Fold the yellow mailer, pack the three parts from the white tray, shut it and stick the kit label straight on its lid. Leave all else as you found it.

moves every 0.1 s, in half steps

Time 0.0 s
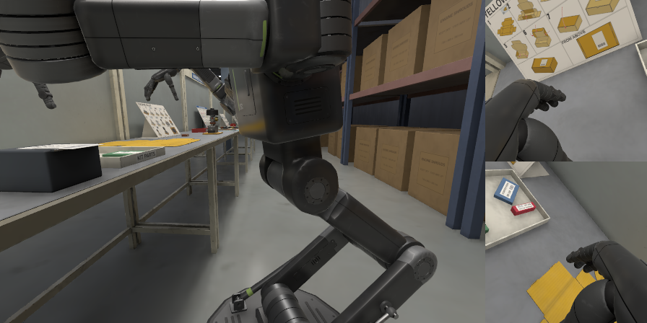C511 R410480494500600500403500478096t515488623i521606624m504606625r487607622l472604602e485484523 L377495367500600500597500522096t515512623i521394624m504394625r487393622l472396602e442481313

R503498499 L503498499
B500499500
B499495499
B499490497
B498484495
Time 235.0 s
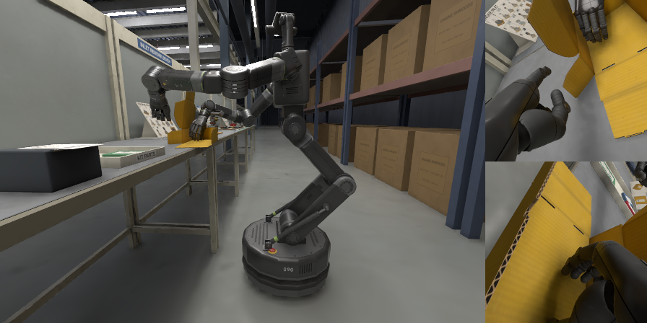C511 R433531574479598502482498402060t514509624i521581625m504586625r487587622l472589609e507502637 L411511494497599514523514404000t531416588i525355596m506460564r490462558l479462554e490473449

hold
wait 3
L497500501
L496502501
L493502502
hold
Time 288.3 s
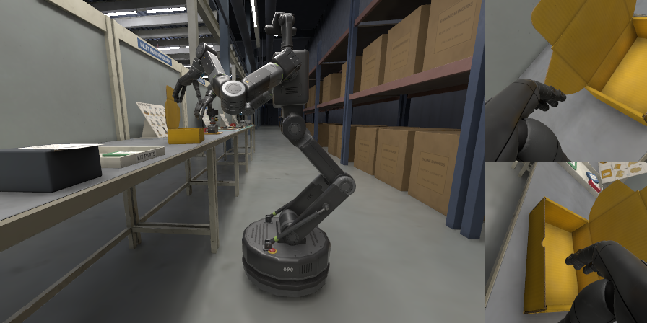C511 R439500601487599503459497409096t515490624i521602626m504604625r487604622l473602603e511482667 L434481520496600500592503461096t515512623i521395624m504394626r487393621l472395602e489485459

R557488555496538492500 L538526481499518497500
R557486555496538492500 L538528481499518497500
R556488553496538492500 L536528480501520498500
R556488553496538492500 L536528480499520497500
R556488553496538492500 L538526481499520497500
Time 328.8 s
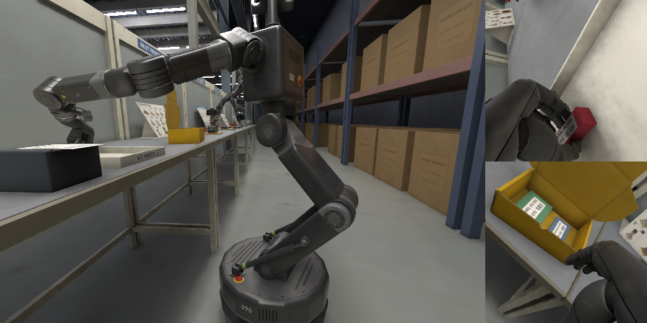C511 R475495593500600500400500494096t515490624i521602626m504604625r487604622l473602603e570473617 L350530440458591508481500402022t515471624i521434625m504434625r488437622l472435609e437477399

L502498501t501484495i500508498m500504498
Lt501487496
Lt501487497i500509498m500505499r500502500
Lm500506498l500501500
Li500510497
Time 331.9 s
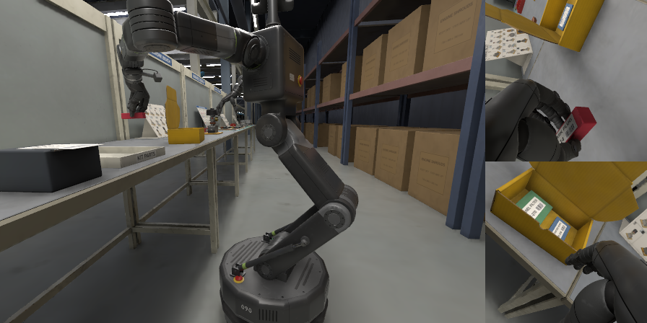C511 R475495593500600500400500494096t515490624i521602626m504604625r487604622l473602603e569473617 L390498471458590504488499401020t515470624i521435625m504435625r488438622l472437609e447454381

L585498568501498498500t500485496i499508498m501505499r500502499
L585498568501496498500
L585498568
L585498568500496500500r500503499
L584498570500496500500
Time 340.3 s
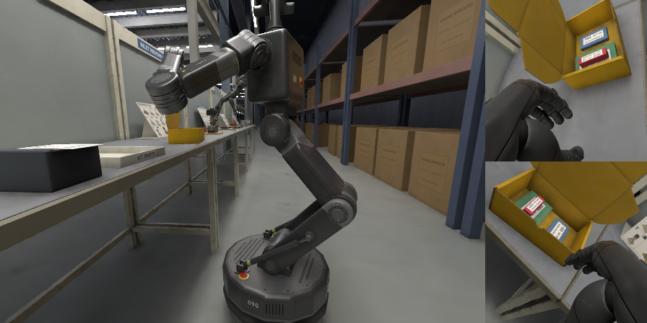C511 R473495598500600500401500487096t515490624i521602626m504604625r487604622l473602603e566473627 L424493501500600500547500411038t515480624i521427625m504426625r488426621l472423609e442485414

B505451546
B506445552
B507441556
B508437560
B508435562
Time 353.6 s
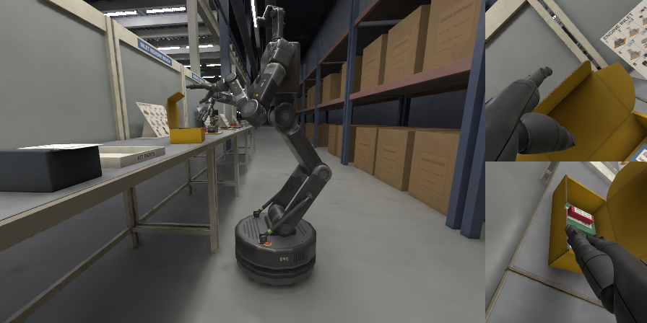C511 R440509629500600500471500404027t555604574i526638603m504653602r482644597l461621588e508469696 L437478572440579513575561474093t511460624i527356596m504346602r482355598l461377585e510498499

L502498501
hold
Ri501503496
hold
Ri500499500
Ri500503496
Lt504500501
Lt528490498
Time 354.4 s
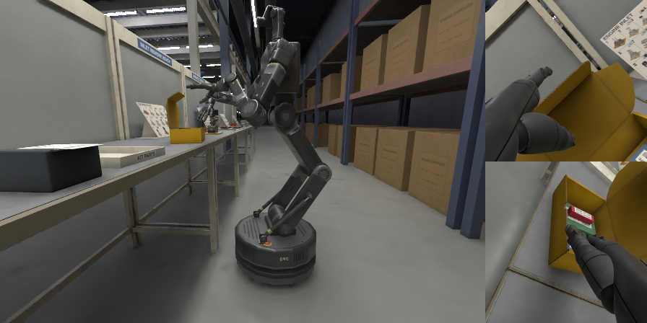C511 R440509629500600500471500404027t555604574i526639602m504653602r482644597l461621588e508469696 L438477573440579513575561474093t511460624i527356596m504346602r482355598l461377585e510498499

Lt547473485
Lt546457468
Ri500499500 Lt521450457l499500500
Ri501503496 Lt500461465
Lt496480480
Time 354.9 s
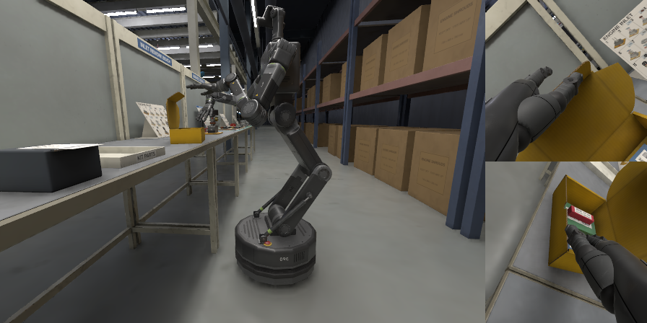C511 R440509629500600500471500404027t555604574i526639603m504653602r482644597l461621588e508469696 L438477573440579513575561474040t564406583i527356596m504346602r482355598l461377585e510498499

Lt495492492i499506506m500502502
Lt499499499i498526515m500516512r500506506l500502502
Ri500499500 Lt502503502i497547514m500543518r502529516l502515511
Ri500503496 Lt503504503i497551503m500555511r504552514l505536513
Lt504504502i498537493m500549497r504554502l507544506
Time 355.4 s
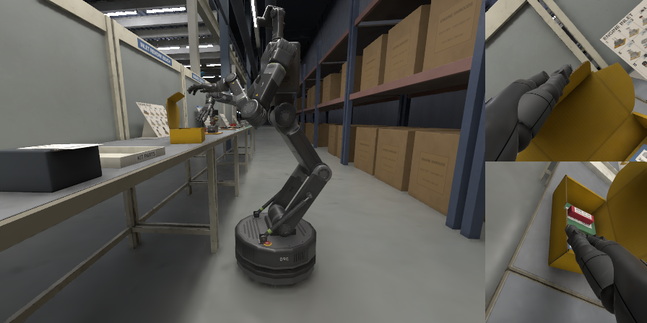C511 R440509629500600500471500404027t555604574i526639603m504653602r482644597l461621588e508469696 L438477573440579513575561474000t561401578i524402612m504387620r485384614l463393596e510498499

Lt503503502m500528492r502535495l505535497
Li500506497l503520493
Ri500499500 Lm500504498r500506497
Ri500503496l499503497 Lr500503497
Rt501500501i500499500m500498501r500500501
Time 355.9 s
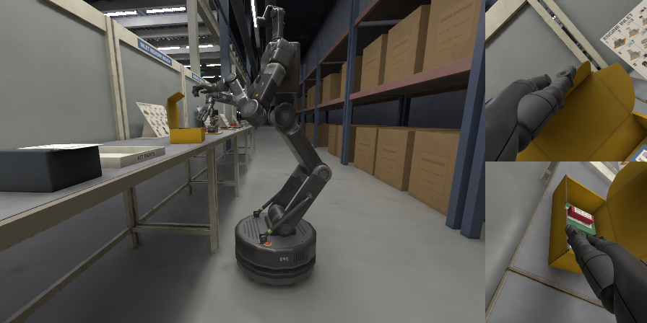C511 R440509629500600500471500404027t555604574i526639602m504653602r482644597l461621588e508469696 L438477573440579513575561474000t564404580i523419605m505415611r487420607l468430592e510498499

Rt503498502i499480510m500484512r501493507l500501498
Rt505496502i497455510m500458517r502471517l502486510
Rt506494504i497449502m501446508r504448513l506465514
Rt503497502i498463492m501451497r503448501l507455506
Rt505496501m500472493r502466495l505465497
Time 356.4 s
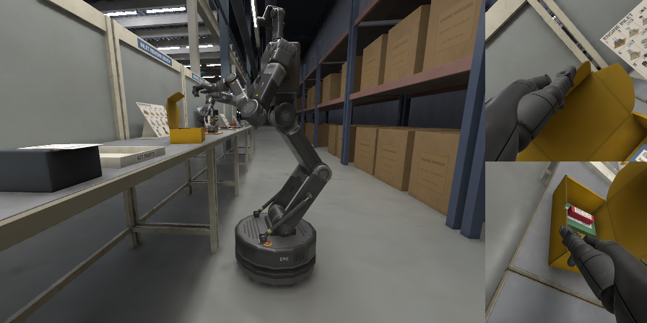C511 R440509629500600500471500404000t562599578i523586609m505597615r486595612l466590599e508469696 L438477573440579513575561474000t564404580i523419605m505416611r487421606l468431592e510498499

Ri500494496m500488496r501486496l502481494
Rt503497502r500493497
Rt501498502l501495498 L501498498502500501500
R491492503493510496500l501497498 L496500486511496497500
R479486512485520489500 L489500469524490491500
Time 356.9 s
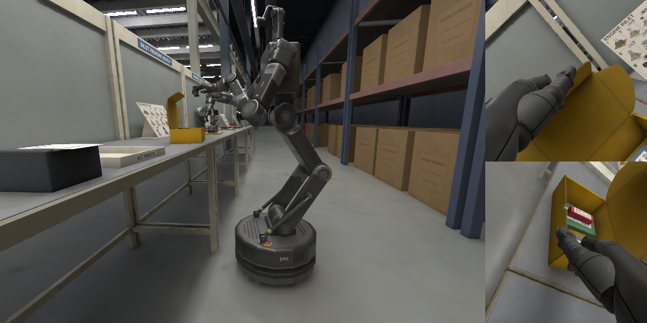C511 R440509630501600498469499405000t564596580i523580605m505585611r486578606l468569592e508469696 L437477572440579514575562476000t564404580i523419605m505416611r487421606l468431592e511499499

R473482518480526485500 L486502459532488487500
R471482518479528482500 L484500459534486488500
R471482518479530482500 L484502459534486488500
R472482516479528482500 L484502459533486490500e523506489
R473482516480528483500 L485502457533486490500
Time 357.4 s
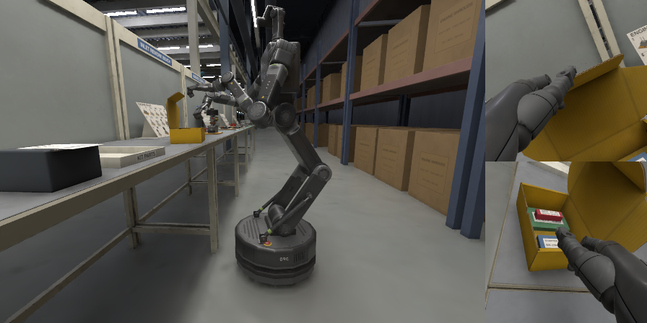C511 R433504634513597478445488417000t564596580i523580605m505585611r486578606l468568591e507470696 L433478563446578531583556503000t564404580i523419605m505416611r487421606l468431592e517501496

R473482516480530485500 L485504457534486488500
R473482518480530485500 L486502459534486488500
R473484518478528484500 L486502459534486488500
R473484516479528482500 L486502459533486490500
R475484517480528483500 L486504459533486490500
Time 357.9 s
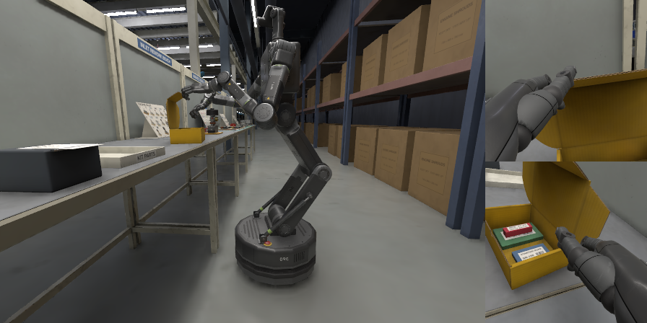C511 R426500637518589458426484435000t564596580i523580605m505585611r486578606l468568591e507471695 L430479554449573545586544526000t564404580i523419605m505416611r487421606l468431592e523503495

R475484517480528485500 L486504459534486488500
R473484516478528484500 L484504459534486488500
R473482516479528482500 L484504459534486488500
R473482516480528483500 L486504459533486490500
R475482517480530485500 L486504459534486488500e508504503
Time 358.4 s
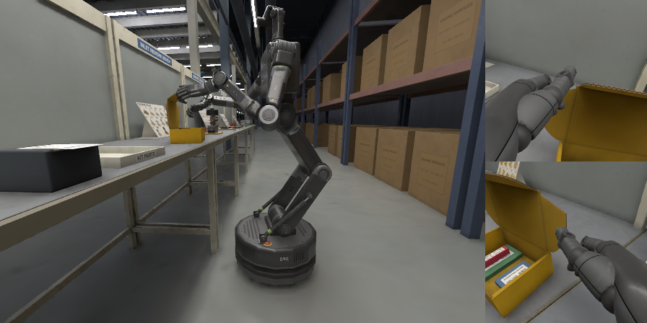C511 R418496642518574435409487461000t564596580i523580605m505585611r486578606l468568591e507471695 L425480544449561561584522549000t564404580i523419605m505416611r487421606l468431592e527505497

R476484515478530484500 L486502461534486488500
R476488509479528482500 L482504465531488489500
R475490500480528483500 L481506468528490491500
R474492489480528485500 L475506473524490491500
R474494483480530485500 L472506478522490492500
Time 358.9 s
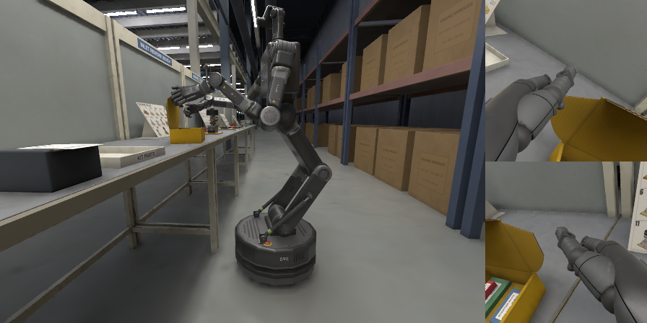C511 R411492643509558419401497487000t564596580i523580605m505585611r486578606l468568591e508473694 L420481536447548570580499560000t564404580i523419605m505416611r487421606l468431592e527505499

R473494480478530484500e499502497 L471508480522490492500
R473494478479528482500e499500497 L471508480523490493500
R473494478480528483500 L471506480522490492500
R473496478480530485500 L471508480522490492500
R475496479480530485500 L471506480522492492500
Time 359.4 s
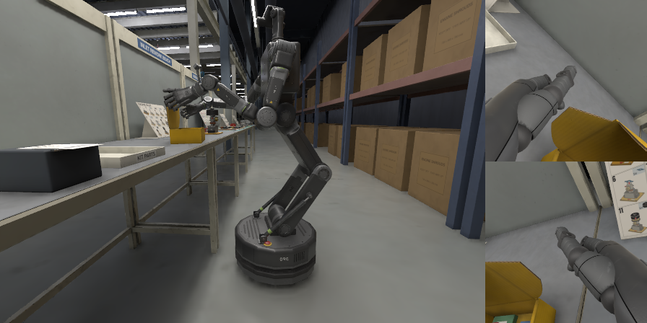C511 R403491638494542409401512512000t564596580i523580605m505585611r486578606l468568591e507474693 L412483531444537574574482565000t564404580i523419605m505416611r487421606l468431592e523505503

R475496479478528484500 L472506482522492492500e482494498
R474494477479528482500 L470506482522490492500e482490484
R474494477480530483500 L471508480522490492500e483492488
R476492477480530485500 L473508480523490493500
R475494479478530484500 L473506480523490493500
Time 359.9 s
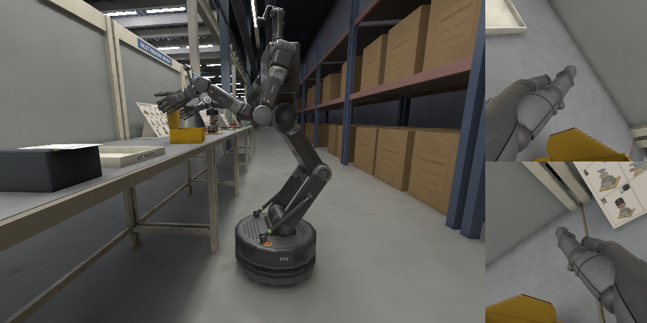C511 R396490633477528407409529531000t564596580i523580605m505585611r486578606l468568591e505474692 L405485527441528576568466565000t564404580i523419605m505416611r487421606l468431592e518503503

R475494479479528482500 L473506480522492492500e481492500
R475494479479528482500 L472508482522492492500e482488484
R476494477480530483500 L471508480522490492500e481488487
R475494475480530485500 L472508482522490492500
R472492476480528485500 L470504482521492494500
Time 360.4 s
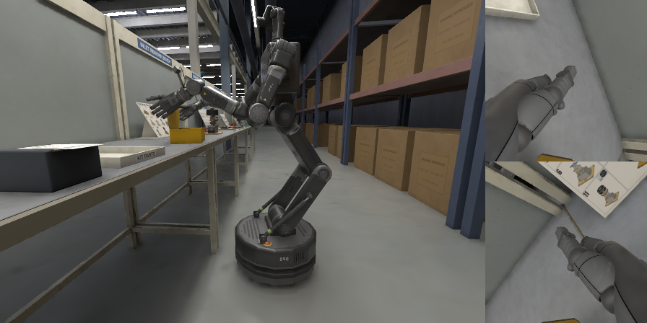C511 R388488627455515412427550546000t564596580i523580605m505585611r486578606l468568591e501478685 L396487522436515575559447561000t564404580i523419605m505416611r487421606l468431592e513501502

R468492477479526487500 L464504488518492496500e474488502
R444490471485518495500 L441500499513494500500e456474492
R418492462494508506500 L415494514506498508500e436464502
R425486441494498517500 L419486540502504518500e442466502
R459482427492490523500 L449482565504510525500e466480506
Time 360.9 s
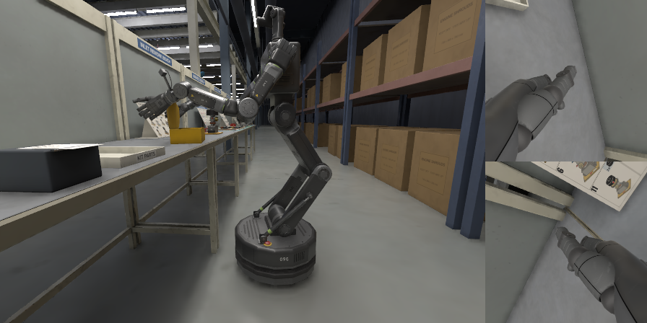C511 R372486618446505416432556547000t564596580i523580605m505585611r486578606l468568591e490481670 L379486525434505575560443557000t564404580i523419605m505416611r487421606l468431592e501495502

R488482441494490519500 L482482555504508520500e487492506
L502488526501504511500e497498508
L506494506
R504498499
hold
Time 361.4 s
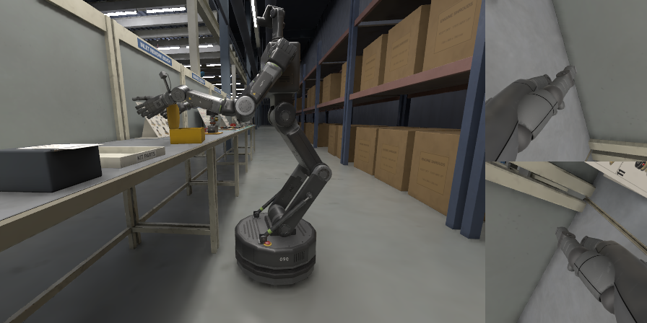C511 R371484611449498414426552543000t564596580i523580605m505585611r486578606l468568591e488481666 L377484532437498577567449554000t564404580i523419605m505416611r487421606l468431592e500493503

hold
R511492480497496508500 L509494518502504507500
R522488465496492513500 L518490535503508511500
R528492467496494511500 L522492535503506511500e514512503
R525494481 L521492520e514508496
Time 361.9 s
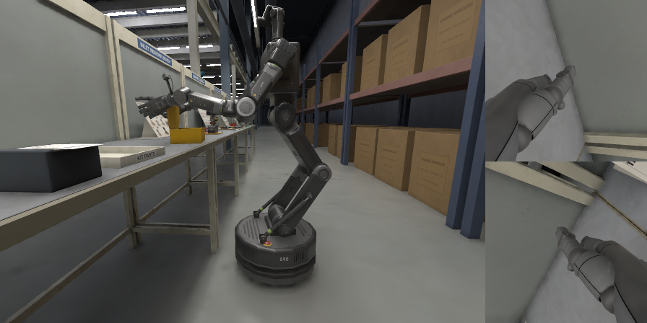C511 R374483606452493412422548539000t564596580i523580605m505585611r486578606l468568591e489483665 L379483537440494579572452551000t564404580i523419605m505416611r487421606l468431592e502495504

R523496487 L521496513e515508492
R523496489501500503500 L521498511e514508496
R525500489501502503500 L523500512499498502500e518512504
R525498489 L525498513e520514511
R528498486500504500500 L526498517499496502500e519514513
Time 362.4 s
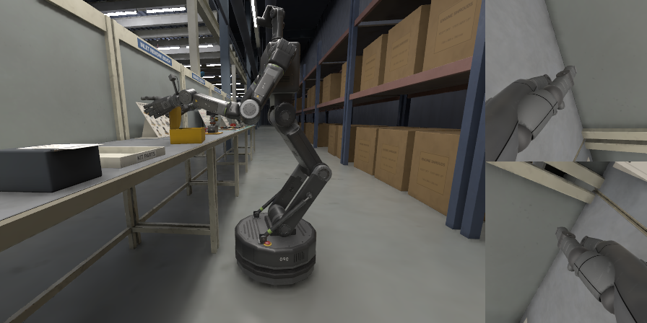C511 R380483604452494412421546540000t564596580i523580605m505585611r486578606l468568591e494488665 L385483540439494579572453551000t564404580i523419605m505416611r487421606l468431592e506498503

R527498484499506502500 L524498516499494502500e518514515
R527498484499506502500 L526500517499494502500e520514511
R527500484499506502500 L524500516499494502500e520512509
R518500489499506502500 L517500512e513508506
R509498492 Le504504506
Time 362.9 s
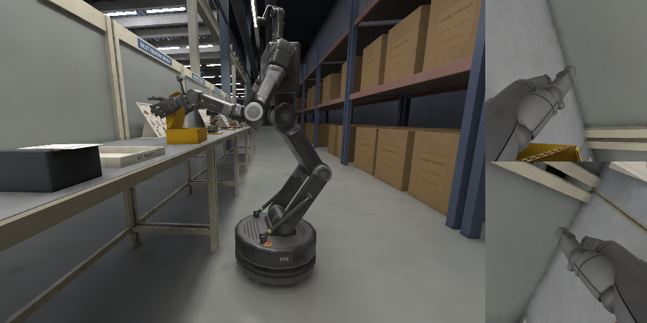C511 R385483601450494414422545543000t564596580i523580605m505585611r486578606l468568591e500494661 L390483543437495577570455555000t564404580i523419605m505416611r487421606l468431592e511500504

hold
hold
hold
R497498501498510499500 L505498510499506504500
R494498504496518499500 L508500520496510505500
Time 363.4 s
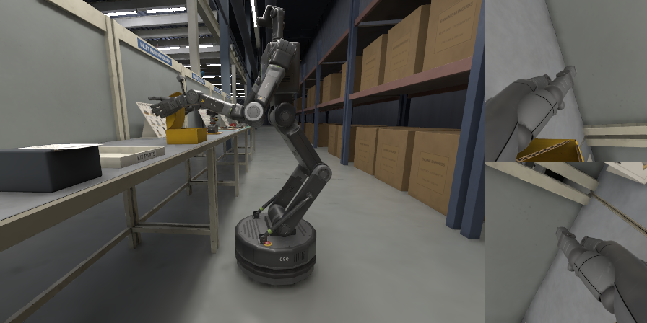C511 R385483602446494416424545546000t564596580i523580605m505585611r486578606l468568591e500495659 L391483545439494579573456553000t564404580i523419605m505416611r487421606l468431592e511500503

R494498504496518499500 L511502523496510505500
R497496503496514499500 L511504525497504503500
R499496502498510499500 L509504528497498503500e507510523
R504498499498506499500 L507502530497492501500e507512536
R508498494 L506502527497492501500e505510535
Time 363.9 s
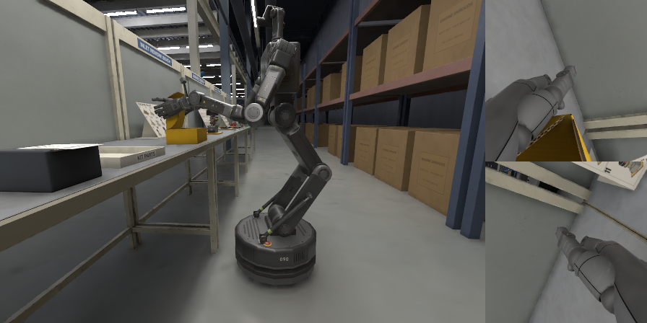C511 R384483603439494421428547552000t564596580i523580605m505585611r486578606l468568591e502498652 L392484551439496579573459554000t564404580i523419605m505416611r487421606l468431592e511501505

R511498491 L503500522499492502500l500501499e502508530
R513500487500504500500 L502500513e501504515
R516500484 L503498509e499500504
R520500479499506502500e516514476 Ll499502500
R519500475499508504500e517514474
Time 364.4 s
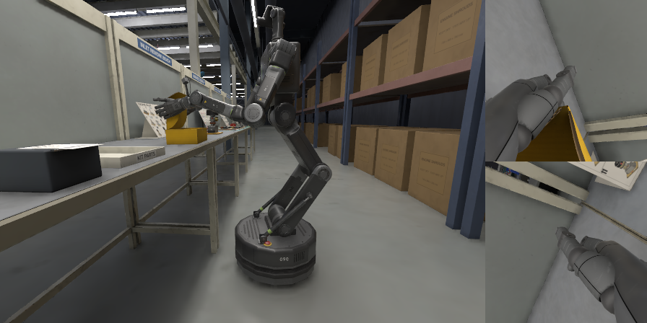C511 R388483602438495422429545554000t564596580i523580605m505585611r486578606l468568591e505500651 L392485553438497578573461557000t564404580i523419605m505416611r487421606l469430591e511501506

R520500471499508502500e517516468 L501498509l499503500
R518500472499508502500e518516466
R512500483
hold
hold
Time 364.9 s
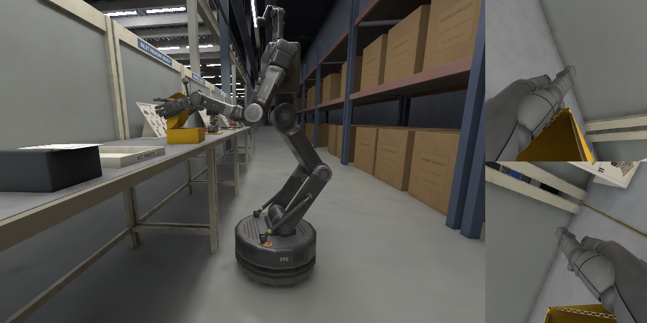C511 R391484598435495424430544556000t564596580i523580605m505585611r486578606l468568591e508502648 L393484553438497578573461557000t564404580i523419605m505416611r487421606l468431591e511501507

hold
Ll500503500
hold
R503498492499498502500 L502498501503496499500
R509498486499494502500 L502496494503490499500e507506517
R514498477501494504500 L504494493504488499500
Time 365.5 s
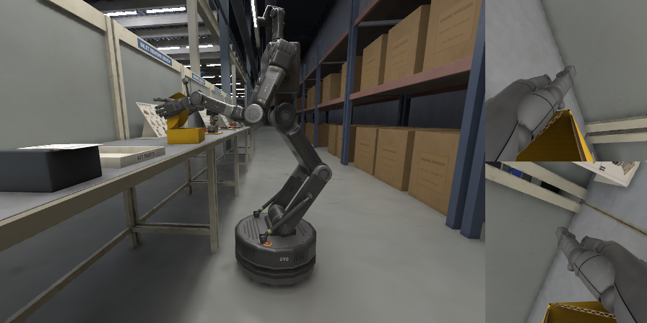C511 R391484597437495423429544555000t564596580i523580605m505585611r486578606l468568591e508502648 L392484553436497576571460558000t564404580i523419605m505416611r487421606l468433591e512502508

R516498470503502505500e509506486 L508494496l500501499e507506511
R517500463503508503500e510508472 L508496501502494501500e506502502
R514500458502512501500e506508462 L506496506e502500501
R509500454502512501500e503508453 L507496511l500501500e501500504
R505498455499510502500e504510444 L505496516504498499500e499502508
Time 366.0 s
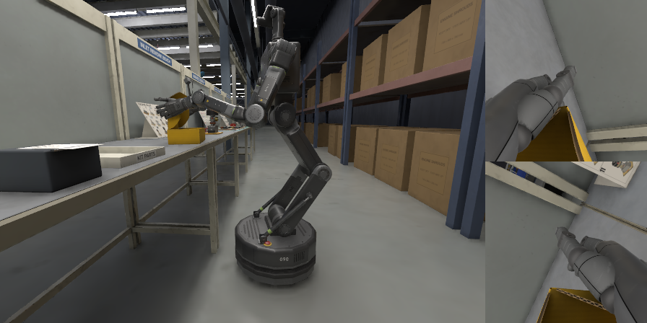C511 R394484592432498426432539562000t564596580i523580605m505585611r486578606l471573590e509503644 L394484551432498573568461562000t564404580i523419605m505416611r487421606l468430590e513502507

R503498461496506501500l497495501 Le498502512
Rl495494501
R503498473l494492501
Rl493491501 Ll499505501
Rl493490500 L501494523l499506501
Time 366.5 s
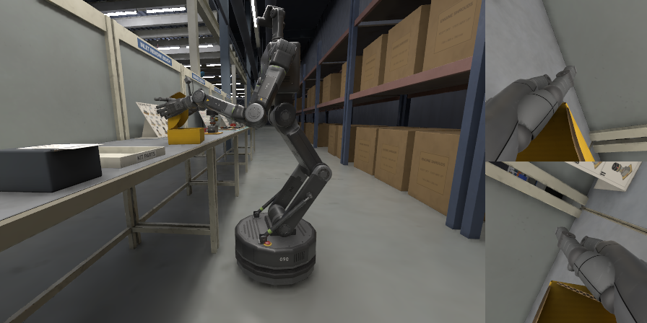C511 R394484590430499428433537565000t564596580i523580605m505585611r486578606l472576591e509504641 L394485550432500573568462563000t564404580i523419605m505416611r487421606l469429591e513502505

R504498476l493489500 Lt501500499
R503498486l493488500 Ll499507500
R503500497l492487499
R502500507l492487499 Ll500507500
R503498509l494487498
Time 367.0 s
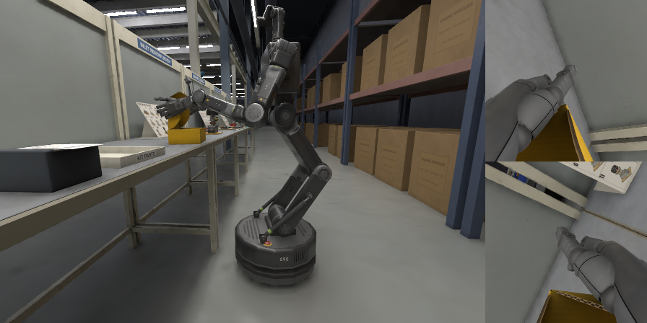C511 R394484593431499428433538564000t564596580i523580605m505585611r486578606l467566591e510504643 L394485551432500574568462563000t565404579i523419605m505416611r487421606l468432591e513502505

R501498503l497491499 L501496522510498501500t499500501
Rl497494499
Rl498497500
R503496486
Rl498498501 Ll500503500
Rl498506500
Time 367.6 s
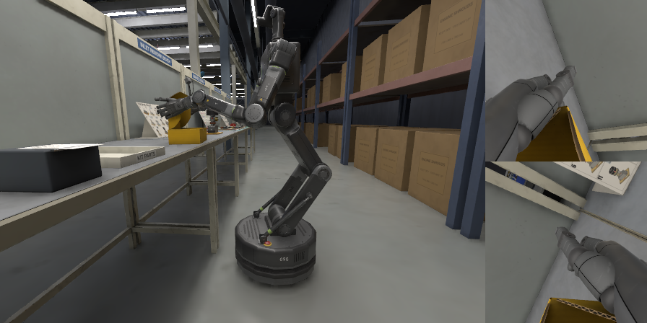C511 R394484595431498428433538564000t564596580i523580605m505585611r486578606l465562589e510504645 L394485551432499573568462563000t564404580i523419605m505416611r487421606l468433591e513502506

Rl497510503 Ll500502500
hold
Rl499510502
Rl500511501 Ll501501499
Rl501511500
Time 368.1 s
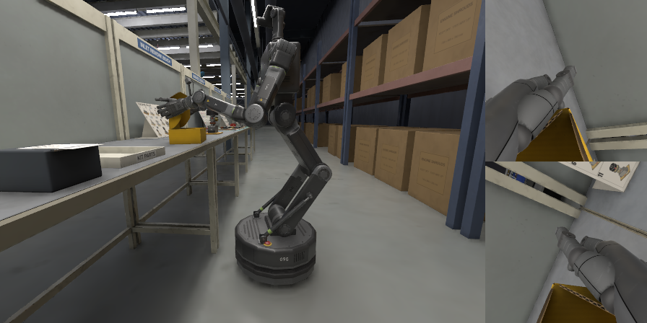C511 R394484593431497428433539563000t564596580i523580605m505585611r486578606l465577592e510504644 L394484553432498573568461562000t564404580i523419605m505416611r487421606l468433591e513502507

Rl503505502
Rl505499503 Ll500499500
Rl503496504
Rl501496504
Rl500495504
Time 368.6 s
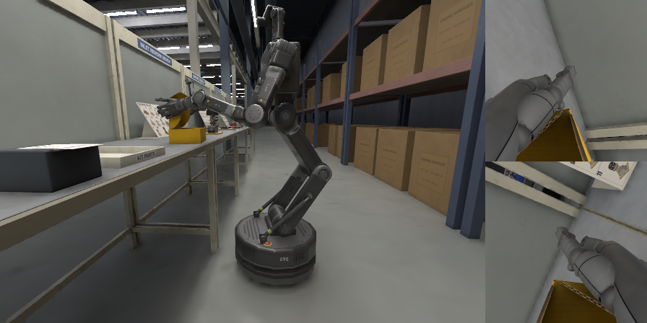C511 R394484593431497428433540563000t564596580i523580605m505585611r486578606l469579597e510504643 L394484553432497573568460561000t564404580i523419605m505416611r487421606l469432591e513502508

Rl500496503
Rl500498503 Ll500499500
R501498496l500501502
R501498485l500503502
R498498474l500503502
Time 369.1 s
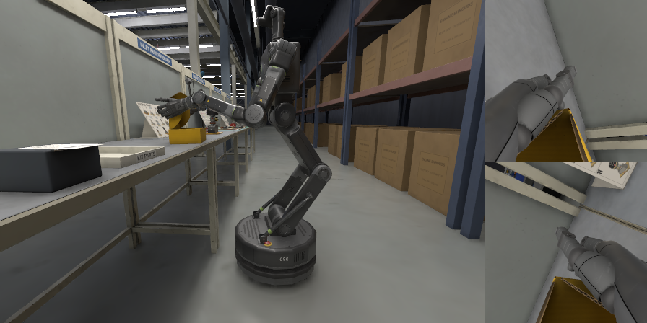C511 R394484591431497428433540563000t564596580i523580605m505585611r486578606l469579601e510504642 L394484553432497573568460561000t564404580i523419605m505416611r487421606l469431591e513502508

R499498470l500503502 Ll500500501
R501498473l499503502
R503498480l498502502 Ll499501501
Rl497500502
Rl496499502 Ll499502500
Rl496497503
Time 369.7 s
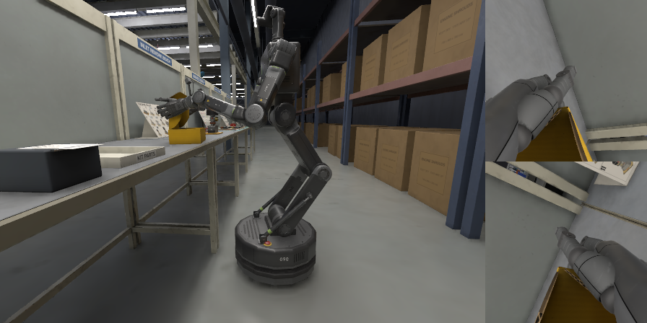C511 R393484588431498428433539563000t564596580i523580605m505585611r486578606l469588603e509504638 L394484552432498573568461562000t564404580i523419605m505416611r487421606l468430592e513502507

Ll500502499
R506498487495498503500l497496503 L506496506504498501500
R514496484494496506500l498498502 L515494507504496506500l500502499e516510510
R523496482495494509500l499500501 L525494508505498510500e524512504
R531498483494494513500l500503500 L532496511506500513500l500503500e531514502
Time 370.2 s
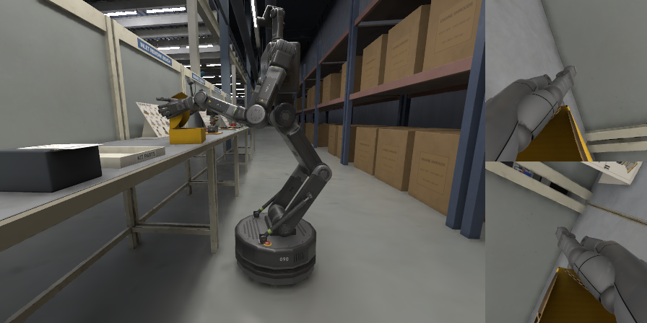C511 R395484588432496427431537562000t564596580i523580605m505585611r486578606l468591605e511505640 L395484552431496572568463563000t564404580i523419605m505416611r487421606l468430591e515503506

R536502487491492514500l500504499 L537500510508504515500e538514500
R541508491491490514500l500505499 L539506509510508514500e541514497
R534508492490490509500l498503500 L531508508509508511500l500503501e535512501
Rl495500501 L518508508
Rl491498502
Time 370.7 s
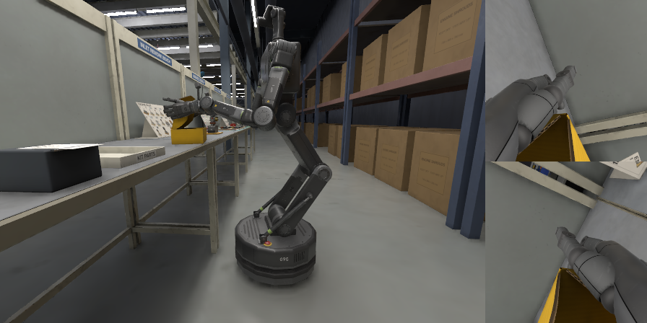C511 R403485587439488422423530556000t564596580i523580605m505585611r486578606l472603601e518507644 L404485552436488576575470559000t564404580i523419605m505416611r487421606l469432591e523505503

Rl491496503 Ll498502500
Rl491495504
Rl491494503
Rl491497501 Ll498502500
Rl491503497
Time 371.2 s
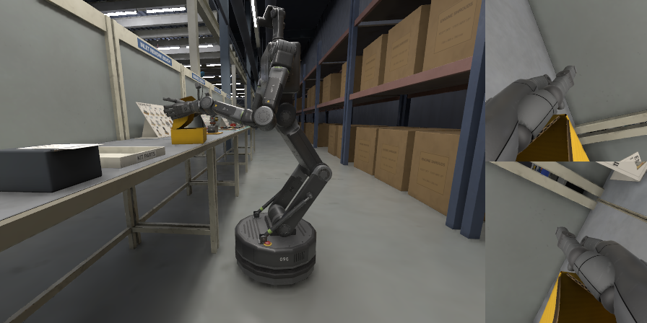C511 R403485588439488422423530556000t564596580i523580605m505585611r486578606l466604602e518507644 L404485552436488576576471559000t564404580i523419605m505416611r487421606l469432591e523505503

Rl494505497 Ll497502500
Rl497504498
Rl501501499
Rl503500500 Ll498501499
R506502487494500500500l503498501 L507504511507492498500
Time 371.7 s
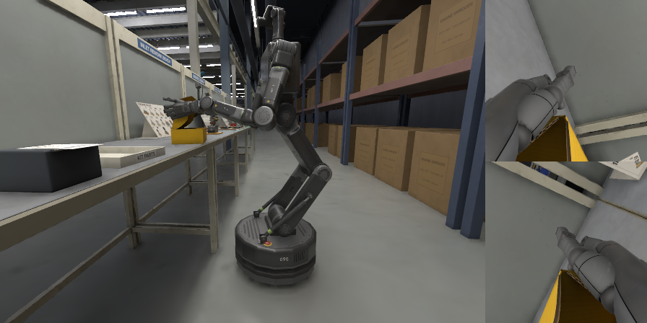C511 R403485587439488422423530556000t564596580i523580605m505585611r486578606l467612596e518507644 L404484552436488576576471559000t564404580i523419605m505416611r487421606l468432591e523505503

R511500485 L518506515505482497500
R519504487494496500500l497495504 L528510511505484497500l498501500
R527510494493490502500l492492506 L534514507508498501500
R532516498492482499500l491493505 L531518502513516500500
R529518501489476494500l492490507 L528522497515526494500
